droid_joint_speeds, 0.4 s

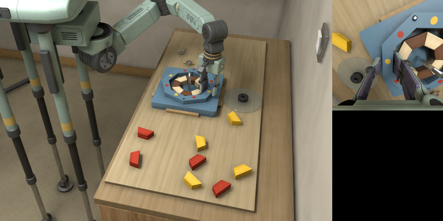R joints -54 108 79 112 69 93 60, 659 -38 933, 0 0 -100, -87 50 0, 34. Torso joints 614. Base. Camera 616 -1156 1771, -8 76 -65, 99 11 0

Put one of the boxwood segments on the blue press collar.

[0.30, 0.14, 0.08, -0.33, -0.09, 0.00, -0.68, 0.62, 0.001, 0.000, 0.000, 0.000]
